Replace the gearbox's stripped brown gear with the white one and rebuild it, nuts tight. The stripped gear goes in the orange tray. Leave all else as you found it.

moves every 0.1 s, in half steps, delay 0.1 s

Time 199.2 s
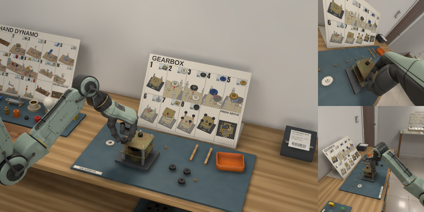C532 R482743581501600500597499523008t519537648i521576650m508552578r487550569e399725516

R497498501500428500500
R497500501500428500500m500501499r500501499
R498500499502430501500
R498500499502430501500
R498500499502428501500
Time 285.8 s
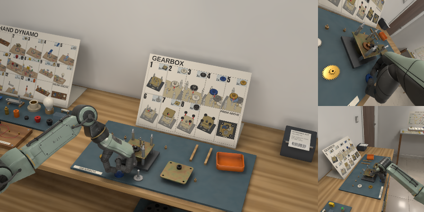C532 R479769562498598482599504512003t522540628i524573631m508552585r487549575e390727506

Ri500500499m500500503
R500498500
R500490500
R500480500502498501500t501499500i500501500
R501474503502492501500m500500501
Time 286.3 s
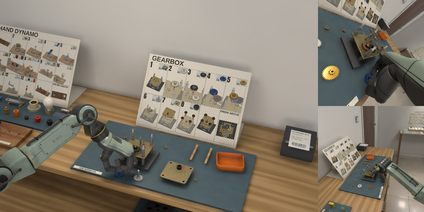C532 R479767562498598482599504512004t522539628i524573630m508552589r487548579e390727507

R502470504502482501500
R503468507503468502500
R505470508505458503500
R505470508505452503500
R506468506505452503500
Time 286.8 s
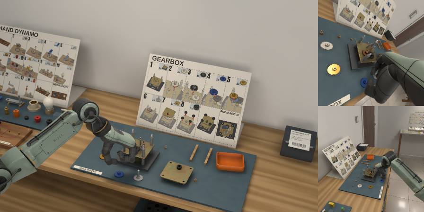C532 R480759564500599485592506539005t523539628i524574631m508552590r487548579e390727506

R508470507505458503500
R507476509505464503500
R507482511505470503500
R510486515503474502500
R511488516503470502500
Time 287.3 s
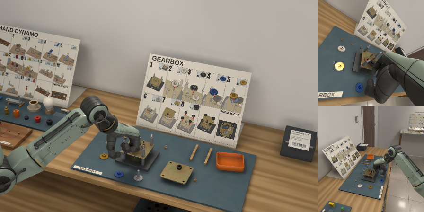C532 R482752567503599490571505570005t523539628i524574631m508552590r487548579e394726507

R513490517505462503500
R517490522507454504500
R519488527507450504500
R520488528507448504500
R520488528507448504500
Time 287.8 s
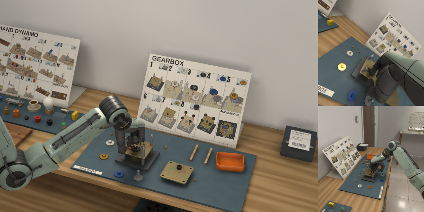C532 R487749573503600496537502593005t523539628i524574631m508552590r487548579e405724511

R520488528505452503500
R520488526505454503500
R516490521505460503500
R510492518505470503500
R507494511503480502500
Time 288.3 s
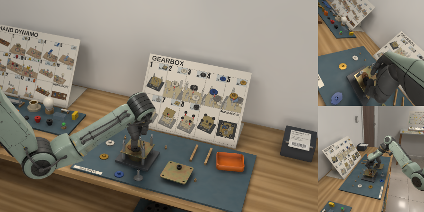C532 R492746581501600502494498600005t523539628i524574631m508552590r487548579e422718517

R505496508502488501500
hold
hold
hold
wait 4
R501510498t500501500i500499500
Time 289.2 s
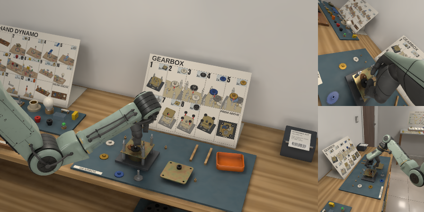C532 R492745582500600504486496599005t523539628i524574631m508552590r487548579e427716519

R502520497t500503499i500497499m500500499r500500499
R502530497t500501500i500499500m499500500r500500501
R501534498i500499500r500500501
R498530499t500502499i500497499m500500498r500500498
R499520502t500499500i500500501m500501500r499500500
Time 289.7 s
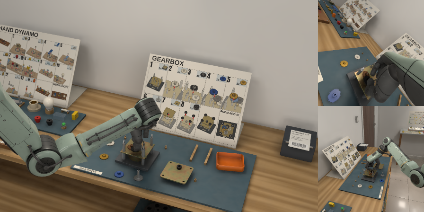C532 R493752581499600503486497599003t523540628i524573630m508552589r487548580e425716518

R500510500t500501500i500498500r500500499
R500502500t500500501i500501500m500500502r500500501
Ri500501500
Ri500498500r500500501
Rt499504500i500495500
hold
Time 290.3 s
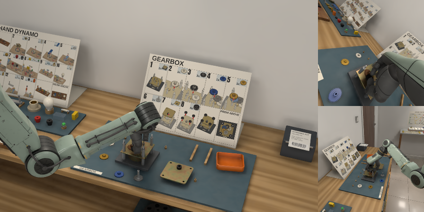C532 R493754582500600504487496599001t523541628i524571631m508552590r487548580e425717518

Rt500504500i501495500
Rt500503500i500495500
Rt500500499i500498499m500500499
Rt501502498i501497497m500500497r500500498
Rt501505497i501495496m500499496r500500496
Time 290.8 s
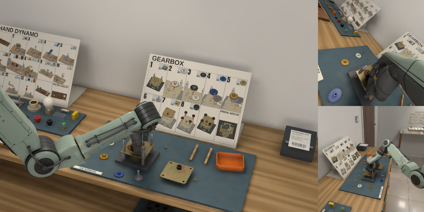C532 R493754582500600504487496599000t522544629i524567631m508552589r487548580e425717518

Rm500500496
R500494500t501506498i501494497m500500496r500500496
R500486500m500500496r500500497
R500480500m500500496r500500497
R498476499m500500496r500501497
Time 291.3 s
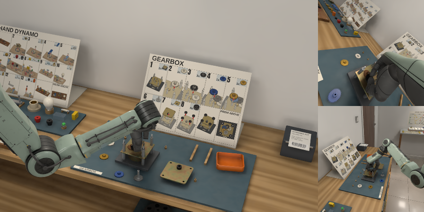C532 R493752582500600504487496599000t522544629i525567631m508552583r487548574e425717518

R500470500
R500464500m500500496r500501497
R500470500
R500480500t501506497m500501498r500501497
hold
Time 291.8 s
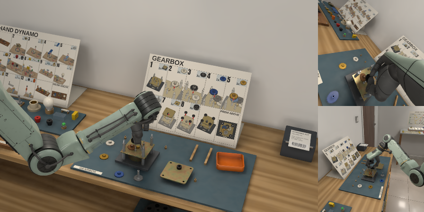C532 R493744582500600504487496599000t522544629i525567631m508552577r487550569e427716519

R500498500m500502499r500502499
hold
hold
R498498511
R496496523
R492496544498500499500
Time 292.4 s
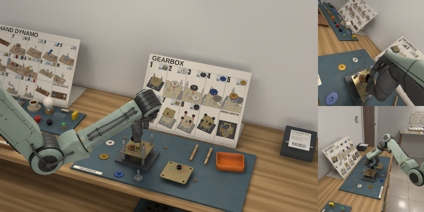C532 R493744583500600504487496599000t522544629i525567631m508554576r487552568e427715519

R491494562
R489490573498500499500
R489492573
R490496559498500499500
R492502544
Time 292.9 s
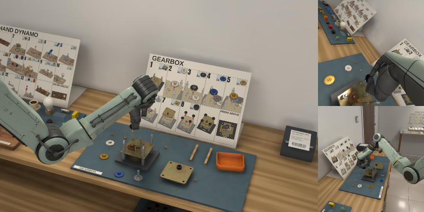C532 R490742601500600501486499599000t522544629i525567631m508554576r487552568e429712527

R494516545500502500500
R492536553
R491556562498500499500
R491572567
R490574559499500497500
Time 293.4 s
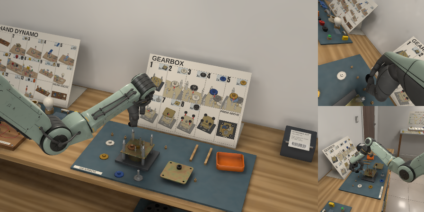C532 R488751616500600499487501599000t522544629i525567631m508554576r487552568e430709535

R493566547499502497500
R495552527
R497542510
R502530501
R501518498
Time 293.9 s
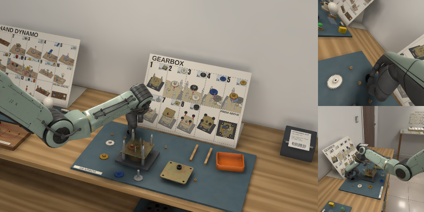C532 R487767624500600498488502599000t522544629i525567631m508554576r487552568e430707540

R500508500
hold
hold
hold
Rt500503499i500497499
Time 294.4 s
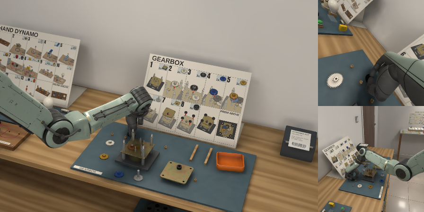C532 R487769625501600499488502599000t522544629i525567631m508554576r487552568e430707540

Rt500500499i500499500
Rt500499500i500501500
hold
Rt500498500i500502500
Rt500495500i499505500m500499506r500498505
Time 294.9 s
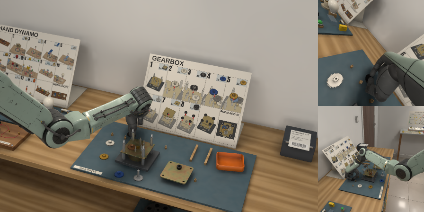C532 R487769624501600499488501599000t522543629i524568631m508554576r487552568e430707540

Rt500497500m500498509r500499506
Rm500498509r500499506
Rm500500503r500499506
Rm500500503r500498505
R500496500m500500503r500499504
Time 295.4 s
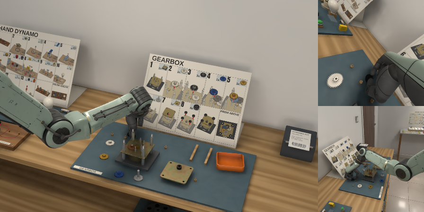C532 R487769624501600499488501599004t522540629i524573631m508552585r487549577e430707540

R500488500m500500503
R500474493501500498500t500499500i500501499m500500503r500500501
R499458486501500494500
R499444474502500489500i500501500
R501432463504500486500
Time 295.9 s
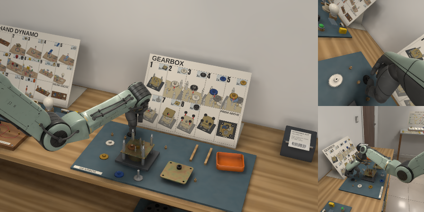C532 R487761622504600500488501599005t522539629i524574630m508552589r487549580e428709538

R500432456504500486500
R500440453504498486500
R502456450503498488500
R504472442503500488500
R504484430501500487500
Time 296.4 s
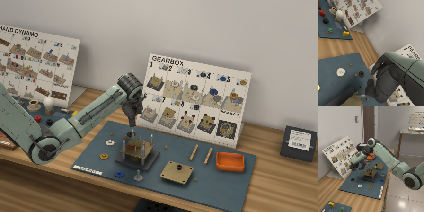C532 R488745610518598504487498599005t522539629i524574631m508552590r487549580e422715530

R505494417502500485500
R504502419505500484500
R502506429504500486500
R503506448501500491500
R503506467499500495500
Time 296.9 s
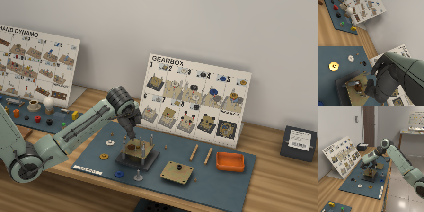C532 R489744589532595508487496599005t522539629i524574631m508552590r487549580e412722517

R501506482499500497500
hold
hold
R500500500
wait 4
R500512500t500501500i500499500
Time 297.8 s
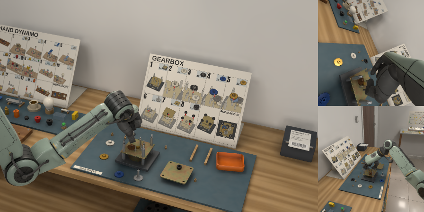C532 R490745586533594507487497599005t522539629i524574631m508552590r487549580e409723514

R500524500t501503499i501497499m500500498r500500499
R500536500t500501500i500499500m500501500r500499500
R500540500t500502499i500498499m500500499r500500499
R500534500t500500501i499500500m500500501r500500501
R500522500
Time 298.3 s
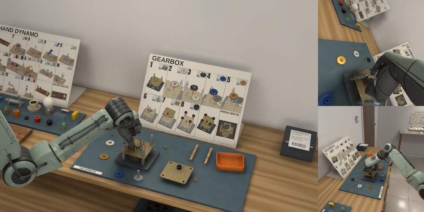C532 R490753586533594507487497599002t522541628i524572630m508552589r487548579e407723513

R500512500
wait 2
Rt500502499i500499500
Rt500505499i501495500
Rt500505500
Ri500495500
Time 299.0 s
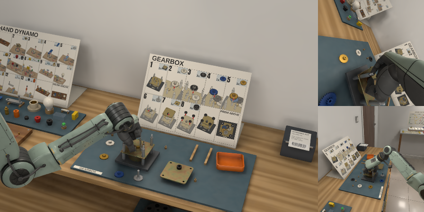C532 R490756586533594507487497599000t522543628i524571631m508552589r487548580e406724513

Rt500498500i500495500
Rt500500499i500498499r500500499
Rt501503497i501497497m500500497r500500497
Rt501505497i501496496m500499496r500500496
Rr500500496
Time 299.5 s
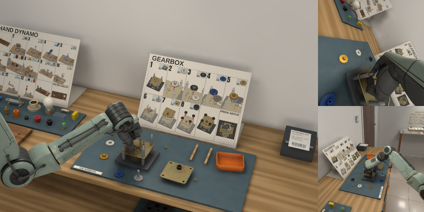C532 R490756586533594507487497599000t522544628i525567631m508552589r487548579e407724513

R498494499t501505498i501495498m500500496r500500496
R498488499m500500496r500500497
R500484500m500500496r500500497
R500480500t501506498i501494497m500500496r500501497
R500476500
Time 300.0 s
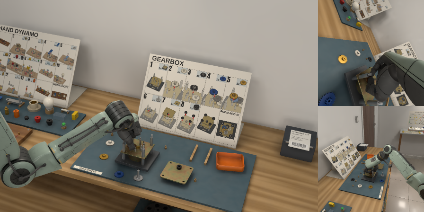C532 R490754586533594507487497599000t522544628i525568631m508552582r487549573e407724513

R500474500m500500497r500501497
R500468500
R500468500m500501498r500501498
R500474500
R500484500m500502498r500502499
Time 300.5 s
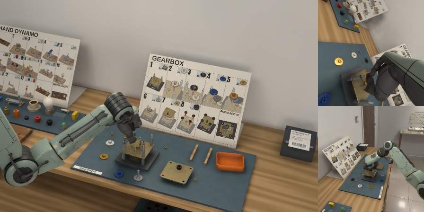C532 R490746586533594508487497599000t522544629i525567631m508552578r487550569e409723514

hold
hold
hold
R509496501500504500500
R519492500500508500500
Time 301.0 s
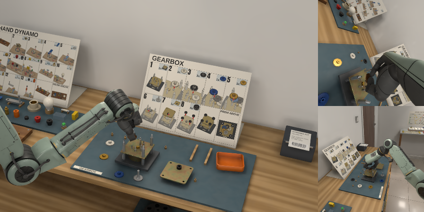C532 R490744586533594507487497599000t522544629i525567631m508554576r487552568e410723515

R538488499501514498500
R557482499501520498500
R575476498500528500500
R593470500500534500500
R603466498498538499500
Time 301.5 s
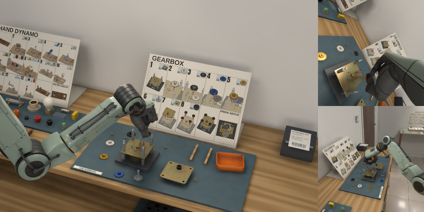C532 R505739585534594501507496600000t523544629i525567631m508554576r487552568e417720518

R609464497498540499500
R610464498501540498500
R612464499501540498500
R610464498499540497500
R612462499499540497500
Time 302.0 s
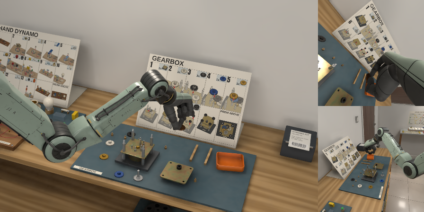C532 R536729584531594488544497590000t523544629i525567631m508554576r487552568e436709526

R612464499499540497500
R610464498500540496500
R597466497500536496500
R585470497499532497500
R575474498499528497500
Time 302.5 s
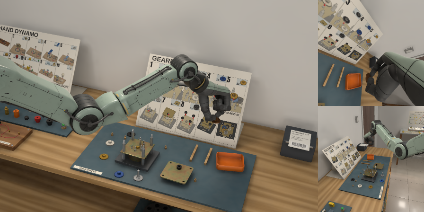C532 R565720582525594477573498568000t523544629i525567631m508554576r487552568e455690535

R567476500500524496500
R551482500501518498500
R534490502501512498500
R518494501499506497500
R504498500
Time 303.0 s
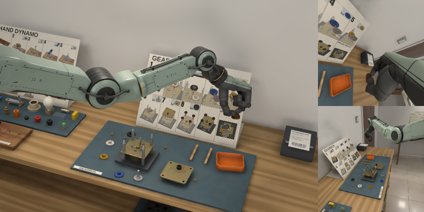C532 R579716581520594473584497554000t523544629i525567631m508554576r487552568e467669540

hold
hold
R500500500t500506496i501495498
R500504500
R500510500e500512500
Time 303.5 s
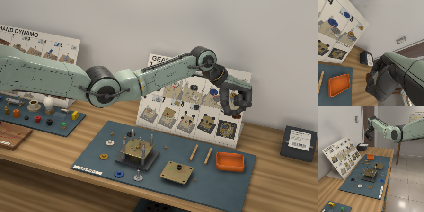C532 R580715582521594472584497554000t522544629i525568631m508554576r487552568e467669540

R500522500e500526500
R500534500e500536500
R500542500e500542500
R500552500e498546499
R500556500e498546499
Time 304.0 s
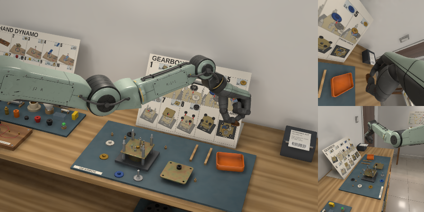C532 R580724581521594472584497554000t522545628i525568632m508554576r487552568e467676540

R500548500e498544499
R499540502e500544500
R499542502e500544500
R500542500e500544500
R500540500e500544500
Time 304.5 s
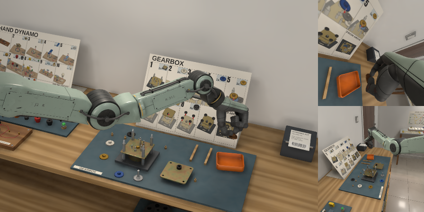C532 R580738582521594472584497554000t522545628i525568632m508554576r487552568e467688540

R500542500e500544500
R500544500e498544499
R498542499e498544499
R498540499e498542499
R500538500e500540500
